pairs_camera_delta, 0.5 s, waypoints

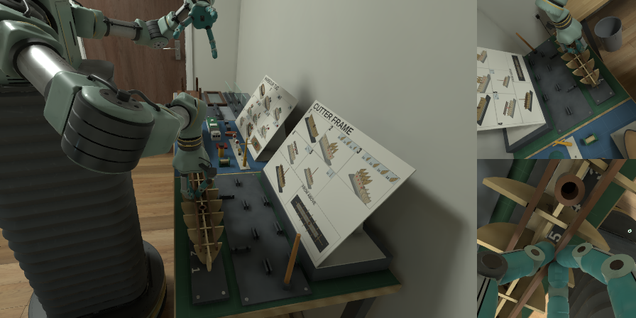R -126 96 725, -3 86 51, -98 8 -20, 1, tips 0 -10 146, 5 5 145, -6 5 144. L -119 -399 842, 5 88 -48, -100 1 -9, 142, tips 0 82 147, 71 -41 147, -71 -41 147. Base. Camera 1367, 7 -86 -51

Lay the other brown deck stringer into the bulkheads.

R: position x=-1 y=+3 z=+1 rotation rx=-0.1 ry=+0.4 rz=-0.5 grip=+3 thumb thumb_x=+0 thumb_y=-2 thumb_z=+0 index index_x=+2 index_y=+1 index_z=+0 middle middle_x=-2 middle_y=+1 middle_z=+0 | L: position x=+0 y=+0 z=+0 | base forward=+0 left=+0 turn_left=+0.0
